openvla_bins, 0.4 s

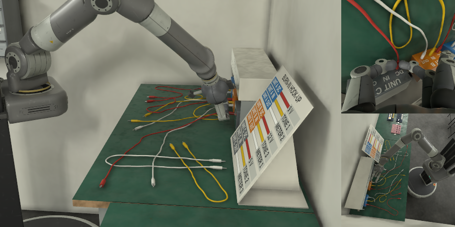R 214 -4 1521, 40 65 65, 9 -73 67, 3, tips 0 -15 158, 30 113 167, 0 12 162, -30 124 157. Base. Camera 560, 0 -94 -35

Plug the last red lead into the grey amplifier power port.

132 129 128 128 128 128 1 128 128 128 128 128 128 128 128 128 128 128 128 128 128 128
